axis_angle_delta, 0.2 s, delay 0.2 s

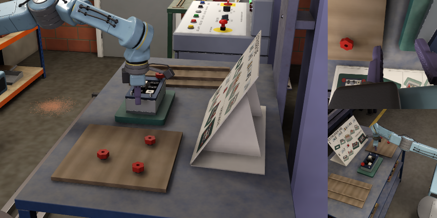R 752 -53 108, 0 0 -100, -29 96 0, 45. Base. Camera 1025 -1158 615, -16 89 -43, 98 18 0

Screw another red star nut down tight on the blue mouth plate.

position: -1.6 -8.7 -2.5; rotation: 0.00 0.00 1.00 42.2
base: 0.0 0.0 0.0
